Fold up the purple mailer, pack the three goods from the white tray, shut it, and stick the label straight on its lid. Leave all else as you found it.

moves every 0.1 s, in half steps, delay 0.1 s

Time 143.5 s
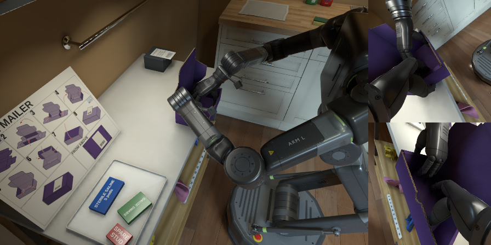C544 R524674455496600507406499467093t517495624i521602625m504604625r487603622l472601604e607636510 L512673426500600501465501406021t516469623i521432625m504432625r488433621l473436610e542627339

Lt501484495
Ri499500500 L500498498t501482494i499515496m501508498r500503499l500501500
Lt501482494i500515496l500502500
Rm500498501 Lt501481493i500515495m500507497r500502500
Lt501488496i500509498m500504499
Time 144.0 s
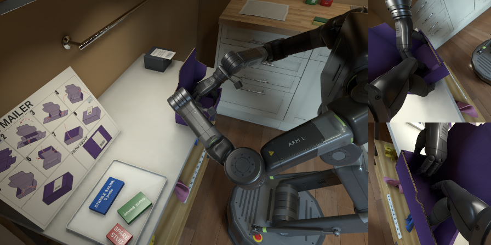C544 R524674454496600508406499466093t517494624i521602625m504603625r487603622l472601604e607636510 L512674425500600500465500406013t515465623i521438625m504437624r488436620l473438609e542627339

Rm500498501 L502498504t500498499i499500499m500499500r500499500l500499500
L503498508500498500500t500502500i499497500m500497500r500498500l500498500
L503498512500496500500t500503500i500496500m500496500r500497500l500497500
Rm500497500 L503498512t500502500i500496501m500496501r500497500l500497500
L503500510500496500500t500501500i500496501m500496501r500496500l500496500
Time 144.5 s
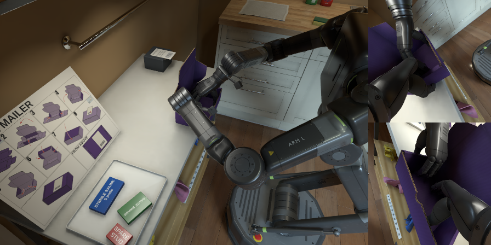C544 R524674454496600508406499467093t517494623i521602625m504603625r487603622l472601604e608636510 L512674426500600500467500406020t515470623i521435625m504434624r488434621l473435610e542627339

L503500510i500498500m500498500r500498500
Rm500497501
hold
Lt499496499
Lt499495498
Lt499494498
Lt499493498
hold
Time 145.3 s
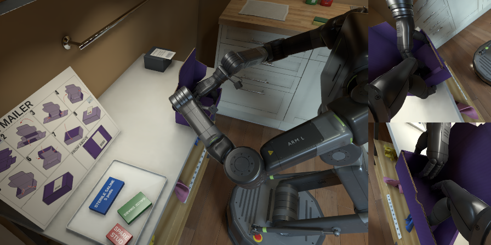C544 R524674454496600508406499467094t516494623i521602625m504603625r487603622l472601604e607636510 L513674427500600500468500405027t515474623i521432625m504431625r488432621l473432610e542628340

Lt500501501i500502501m500502501r499501501l499504500
L502498502t500503501i500503501m500504501r499503501l499505500
Rt502502501 L502498500500502500500i500504500m500504500r500504501l500506500
Rt502501500 L499500494500504500500i500507500m500506500r500505500l500506500
Rt502502500 L497498492502504500500i500506500m500506500r500505500l500506500
Rm500496501 L497496492504504500500i500506500m500505500r500506500l500506500
Rt502503501 L499496494i500507499m500506499r500505500l500506500
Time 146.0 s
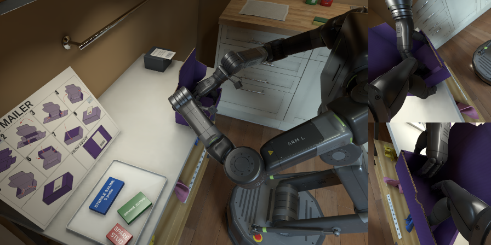C544 R524674455496600508406499467094t517494623i521602625m504603625r487603622l472601604e608636510 L512673426500600501466501406022t515476624i521440626m504439626r487438622l472442610e542628339

Rt502502501 L499496494502502498500i500507500m500506500r500506500
L500496496502500498500t500498500i500502499m500501500r500506500l500501499
L497498494t501481495i500510495m500504497r500505500l501501499
Lt503465487i499518491m501508495r501506497
L497500494496500502500t505460481i499523489m501511494r501508496l501502499
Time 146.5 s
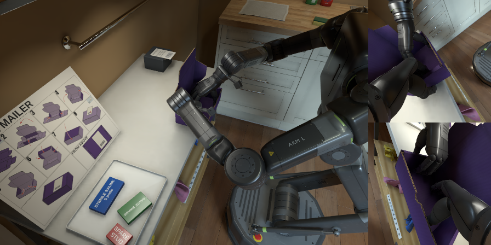C544 R524674455496600507406499467093t517494624i521602625m504603625r487603622l472601604e607636510 L512673426502600503465504407011t515470623i521444625m504443625r487444623l472445609e542628339

Rt501501500 L500500498494500503500t505466483r501508496l500503499
L502498502494500503500t505467483i499523489m500510496r501506498l500502499
Lt505467483i500524489m500511496
hold
L500500500t505465482l501501500
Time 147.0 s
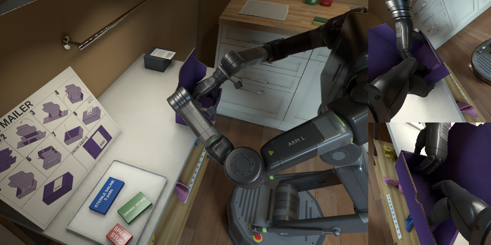C544 R524674455496600508406499467094t517494624i521602625m504603625r487603622l472601604e607636510 L512673425500600500464500407003t515465622i520447625m504447624r488447622l472447608e542627339

hold
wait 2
R508504503t500506502i500496500r500498500l500502499
R508488501t499512501i500491500m500492500r500493500l500498501
R508466501500492500500t499515501i501487500m500488500r500489500l501494503e494478517
R506442499500482500500t499510500i501488500m500489500r500489500e488466521
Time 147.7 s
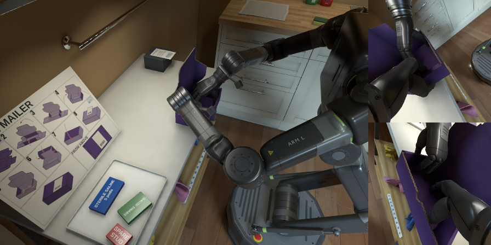C544 R525672455497600508406499466074t516505625i521593625m504595625r487596622l472599605e607635512 L512673425500600500464500407003t516465623i521447625m504447624r488447622l473447609e542627339

R506424499500466500500t499510500i500488500m500488500r500489500l500495502
R508418497500458500500t499511500i500487500m500488500r500488500l500493503
R512428495498470502500t500511500i500488500m500488500r500488500l500491503
R519448490496494500500t500509500i500488500m500488500r500488500l500487502
R534466481492526501500t500508500i500495500m500488500r500488500l500487501 Lt504465482m500510494r501505498
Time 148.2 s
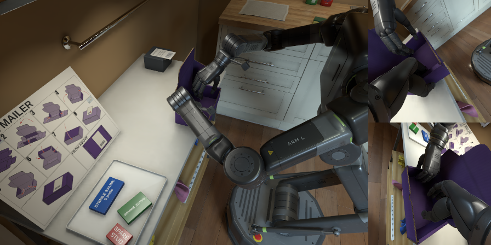C544 R527656454494600506416498446040t515520625i521574625m504577626r487577622l472586610e605626517 L512673425500600500465500406003t516465623i521447625m504447624r488447621l473447609e542627339

R545476472490548501500t500503500i500495500m500494500r500495500l500490500
R553482465488562503500t500500499i500499500r500495500l500490500
R551486463488564505500t501515496i500490498m500496498
R541494462491562509500t500502500i500499500m500498500l500501499
R530500457495560515500t501508498i500496499m500497499l500499499
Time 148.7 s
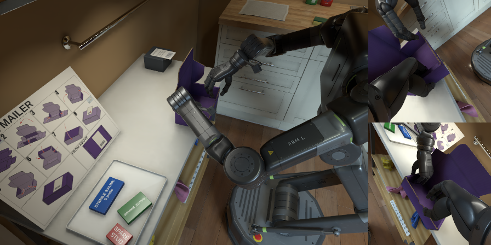C544 R538652446492600500401492490020t515531623i521565624m504568625r487569622l472572609e606634511 L512673425500600500465500406003t516465623i520447625m502448624r488448621l473447609e542627339

R517504446500558524500t500494501i500503501m500501501
R508506437505556530500l500497500e461540405
R499508428509554533500e453534390
R491508425511550533500i500501500e453524384
R487508429509536527500e462516397
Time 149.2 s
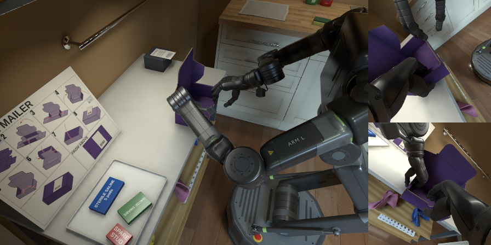C544 R538654431471595511411469533027t515526624i521568625m504569626r487569622l472571609e597643488 L512673425500600500465500406003t516465623i520447625m502448624r488448621l473447609e542627339

R482508441506522518500
R476510460503510508500 Lt503466482m503511494
R469512473
R462514484
R461514490500500500500 Lm498510494r500504498
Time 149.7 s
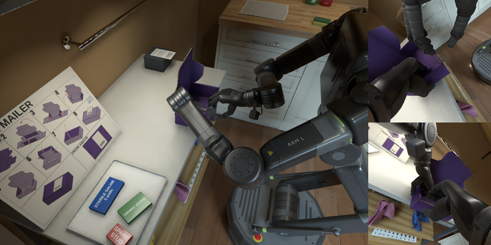C544 R531656422465592517418461541028t515525624i521568625m504569626r487569622l472571609e593644475 L512673425500600500465500406003t516465623i521447625m507448624r488448621l473447609e542627339

R474508497
hold
R500498502
hold
hold
R502500502500496500500
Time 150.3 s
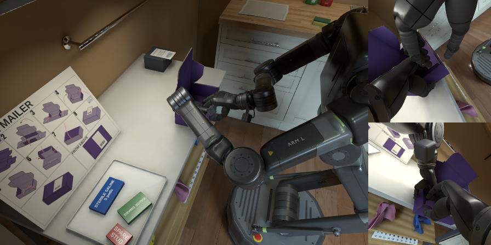C544 R527658421465592517418461541028t515525624i521568625m504569626r487569622l472571609e592644474 L512673425500600500465500406003t515465623i520447625m503448624r487448621l473447609e542627339

R502500504500492500500
R503500506500490500500
R502500504500492500500 Lm502511493
R502504502
R502508502
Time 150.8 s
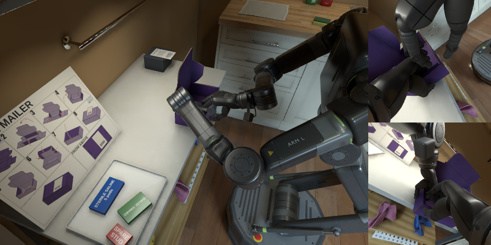C544 R527658421464592516415461536028t515525624i521568625m504569626r487569622l472571609e593644476 L512673425501600500465500406003t515465623i520447625m502448623r487448621l473447609e542627339

R502510502
R502512502
R502514502e502500504
R502516502
R502520502
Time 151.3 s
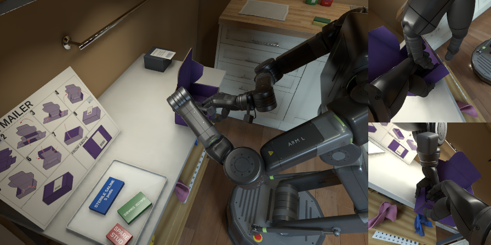C544 R527660421463592515416460536028t515525624i521569625m504569626r487569622l472571609e593644477 L512673425500600500465500406003t515465623i520447625m502448623r487449621l473447609e542627339

R502526502500500498500
hold
hold
R498522504i501497501 Lt503466483m503512493
Ri501496501
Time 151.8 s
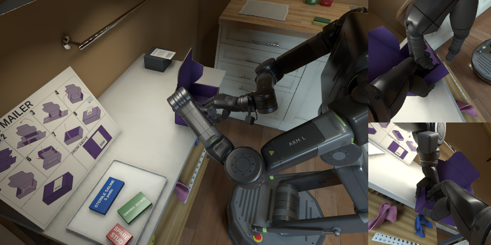C544 R528661421461591515417458536029t515525624i521570625m504569626r487569622l472571609e594645477 L512673425500600500465500406003t515465622i520447625m502448623r487448621l473447609e542627340

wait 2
Ri501496500 L502502502t501472488i499518491m503511493r500502499
L502506502t500479492i499514493m503509494
Ri501495500 Lt499483494i499512495m504508495r500501500l500499500
L500508502t499486496i500510496m503507496
Ri500495500 Lt499488497i502509497m502505498
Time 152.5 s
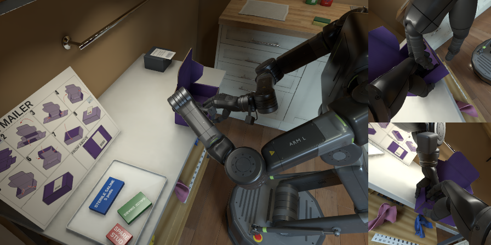C544 R528660421461591515417458536029t515525624i521570626m504569626r487569622l472571609e594644477 L512673425500600500465500406004t514467623i520447625m504448623r487448622l473447608e542627340

Lt498490497m500503498r500501500
Ri500494499 Lt498491497i499508497m500503499l499499500
L502506500i499507497m500502499
Lt498492498
Lt499491498
Lt499492498i500506498
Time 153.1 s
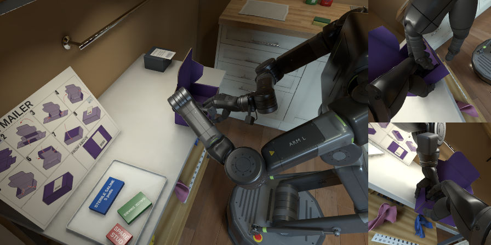C544 R528661421461591515417458536028t515525624i521569626m504569626r487569622l472571609e594645477 L512674425500600500465500406005t514468624i521448625m504448624r487449622l472446609e542627339

Rt500494501i501501500m500506500r500506500l500506500 Lt500496499i500503499m500501500
Rt500488501i501508500m500512500r500512500l501509500 L500504500t500500499i499500500m499500500
R498514502t500484500i501516500m500516500r500516500l500516500 L500502500t500501500i500499500m500499500r500499500l500499500
R498500502t500482500i501524500m500517500r500517500l500516499 L500498500t500501500i500498500m500498500r500498500l500498500
R498482504t500482500i501528498m500518500r500517500l500514497 L500488498500494500500t500502500i500498500m500497500r500497500l500497500
R503462506t500482499i500523497m500524499r500517499l500512496 L504472498500484500500t500503500i500497500m500497500r500496500l500497500e498486478
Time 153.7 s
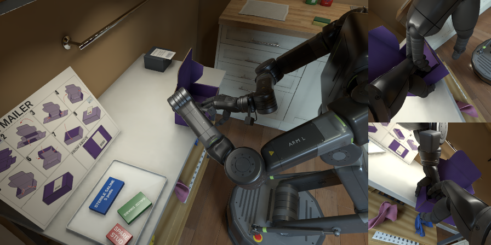C544 R528662421463592516416460536065t515506625i522590626m504583626r487588622l472590609e594645477 L512674425501600500465500406009t514470623i521445625m504446624r487447622l472444609e542627339

R517458512i499509500m500527498 L506454495500480502500t500508501i500487500m500488501r501492499l500488500
R540460522m499527496l500505498 L507436493502486502500t501513501i500482500m500485501r500481500l500482501
R552470537500500500500t500498500i499496502m499523495r500502500l500503498e512498539 L506426495504492502500t501517501i500479500m500484501r500477500l499483501
R551478547500496498500m498515495 L504422496506496501500t501512500i500483500m500485501l500485500
R538486557497486490500m499501499 L503434486508494497500t500505500r500490500
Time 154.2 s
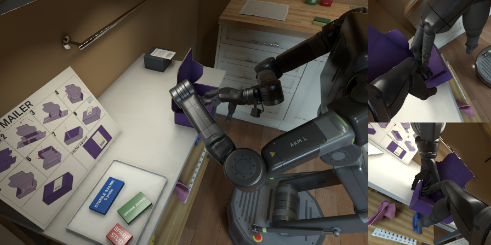C544 R535654425464592515415461536096t515491624i521603625m504614623r487603621l472600605e595644483 L512660424501600501476502403044t515485625i521424625m504428625r487425622l472425610e540622335

R523488568494472478500m500490503 L504454459507492493500t500499500i500497500m500494500
R511490573493458471500m500487504 L506472433507488487500t500499500i500501500
R503490570493450469500e539456611 L508482415507486485500
R496492563495446470500 L504486413506480483500l500499500
R487494555497444470500 L497490424502476482500
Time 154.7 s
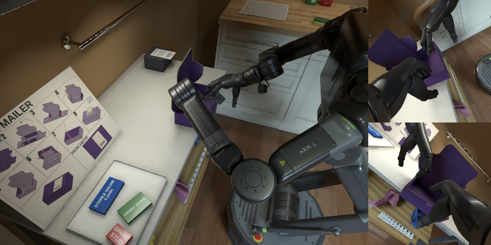C544 R539652441480598503402480510096t515491624i521602625m504603625r487603621l473599605e604636507 L513652411509599508486509401052t515487624i521419625m504420625r487419622l472418609e545620319

R478496544502442476500 L485490447498468482500
R465498537504440483500 L471492469494456484500
R457502530507440491500 L461494488492446485500
R451504531510438497500 L456494498492440485500
R454508526510442501500 L452494505494440484500e492486501
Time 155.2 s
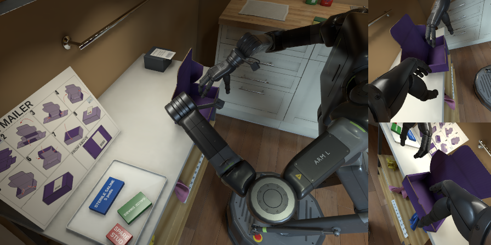C544 R532652450495600501408496461096t515491624i521602625m504603625r487603621l473599605e605625518 L507650402519598511521506402052t515487624i521419625m504420625r487419622l472417609e548618313

R458510526510450501500 L450494505494442482500
R470518519508464501500 L450496503500444478500
R485528509 L452498499509448473500
R498542502 L453502496521450470500
R504552500 L457502496531454469500
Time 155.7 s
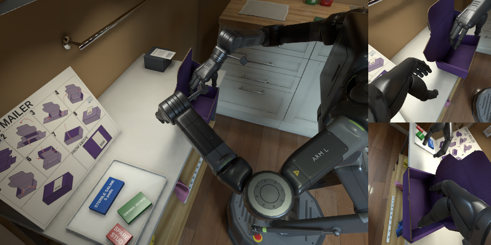C544 R523657455494600506424499435096t515491624i521602625m504603625r487603621l473599605e603623517 L495650402530592523563499422052t515487624i521419625m504420625r487419622l472417609e547617314

R504558500500504500500 L458502504535456470500
R502558502500506500500 L453502515538456474500
R500550502500518500500 L447504529536456476500
R498538502500532502500 L440506544536456478500
R496526500500540502500 L446506549533462483500
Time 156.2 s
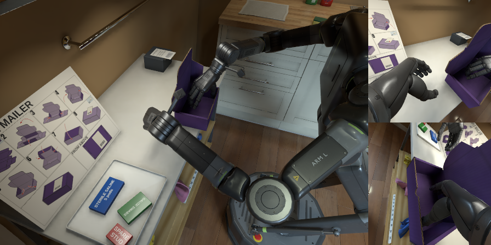C544 R523669455495600506421500439096t515491624i521602625m504603625r487603621l473599605e605628516 L485650406535575557585500448052t515487624i521419625m504420625r487419622l472417609e549622316

R498520500500534500500 L466506547529470487500
R498518502500524500500 L488502543521478492500
R500518502500514500500 L504500546516486494500
R502516502500508500500 L512498537510492499500
L508498523506496499500
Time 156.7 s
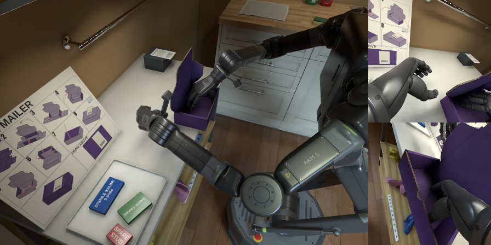C544 R522674455495600507408498460096t514491624i521602625m504603625r487603621l473599605e606634512 L477650419526555579595499469052t515487624i521419625m504420625r487419622l472417609e549630324

hold
L500500502
Rt503501501
hold
Rt504501501
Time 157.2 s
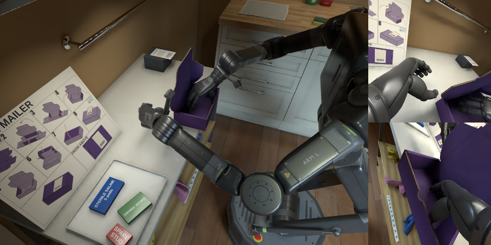C544 R522674455494600507408498461096t513491624i521602626m504602625r487603621l473599605e606634512 L478651420525554580596500470052t515487624i521419625m504420625r487419622l472417609e549630324

Rm499500501 L502498500
hold
Rt504502501
hold
Rt505502501i500501499
hold
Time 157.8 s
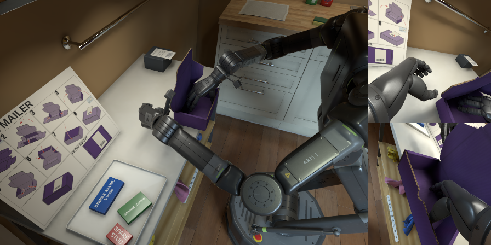C544 R522674455494600507408498461096t514491624i521602626m504602625r487603621l473599605e606634512 L478650420525554580595500470052t515487624i521419625m504420625r487419622l472417609e549630324

L500498504
Rt505502501 L504498518504502500500e495498511
L507498533508504497500
Rt506502501i500504498 L515500531508504497500
Rt506503501i500504498 L524502518
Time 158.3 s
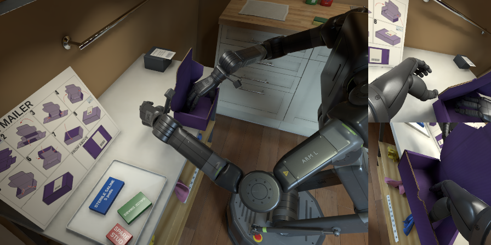C544 R522674455494600507408497461095t514491624i521600626m504602625r487603621l473599605e607634512 L479650424527551582595500469052t514487624i521419625m504420625r487419622l472417609e549631327

Ri500505498 L538504500502500500500
Ri500506497 L547506491t501500500
Ri500507497m498501501 L549510491t502500500
Ri500508496 L544512498
Ri500506497 L537510508t501506500
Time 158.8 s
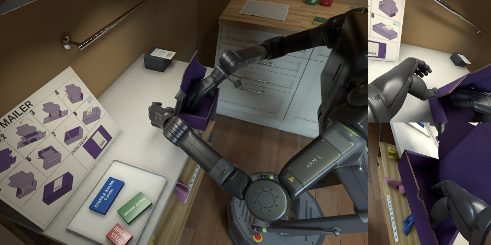C544 R522674455494600507408498460096t514491624i521603625m504602625r487603621l473599605e607634512 L488652424527550582595500469046t516481624i521419625m504420625r487419622l472417609e553633320

Rt506503501i500501499 L530506517t500508501
Ri500498500 L524502524t499510501
L519496526t499510501
L511492531t499509500
Rt507504501i501503499m498502500 L505488532
